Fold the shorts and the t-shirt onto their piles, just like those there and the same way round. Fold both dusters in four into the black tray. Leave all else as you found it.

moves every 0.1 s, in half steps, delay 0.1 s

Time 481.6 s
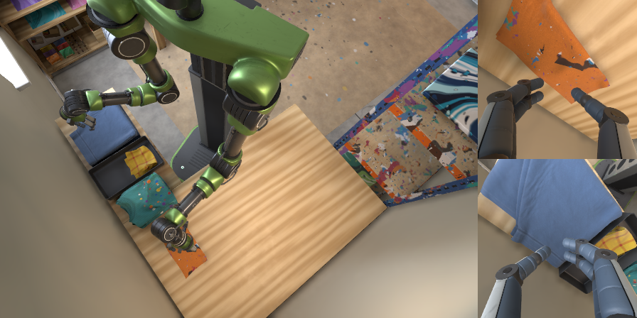C572 R349811383505600499599495491018t500482645i512517646m488517646e438786419 L457833252487597480596508475042t500530645i512471647m488471647e504783336

R487502539500510500500 L495508509510542483500
R488502536500510500500 L497508508510544487500
R488502536500510500500 L498508505509544490500
R490502535500510500500 L498508505509546491500
R491502535500510500500 L498510505507546490500
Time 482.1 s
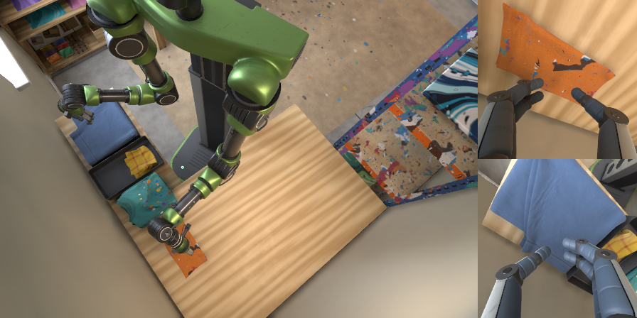C572 R346811390505600499599495484018t500482645i512517646m488517646e438786417 L456834254494599491584501446042t500530645i512471647m488471647e503783336

R492500532500510500500 L499510507507546490500
R492500530500508500500 L499510507507544492500
R494500525500508500500 L501508506507538492500
R496502520 L500508504506530495500
L502506504503518497500
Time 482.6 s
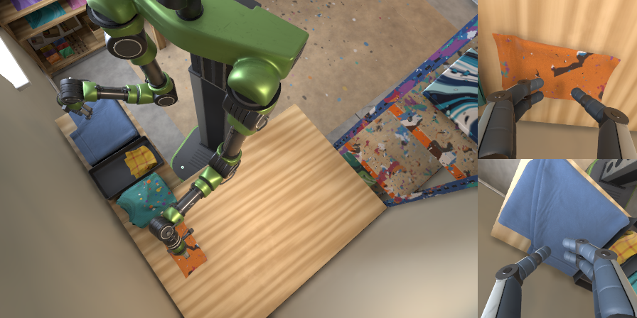C572 R344811396505600498597494477018t500482645i512517646m488517646e438786416 L456836255499600498563500422042t500530645i512471647m488471647e504783337

hold
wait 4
L503502501
R503502503
hold
hold
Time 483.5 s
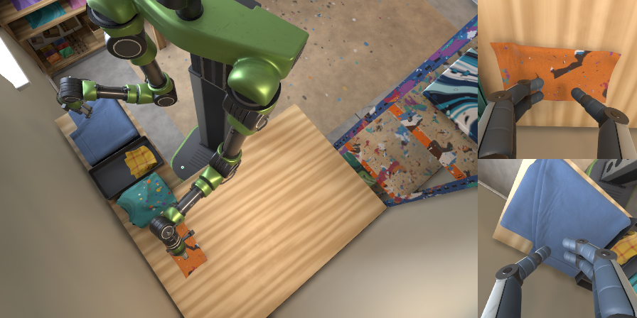C572 R344811397505600498597494476018t500482645i512517646m488517646e438786415 L456837255500600500556500417042t500530645i512471647m488471647e504784337

hold
L503508503
L503516503
L503526503
L503534503
L502540505501502502500
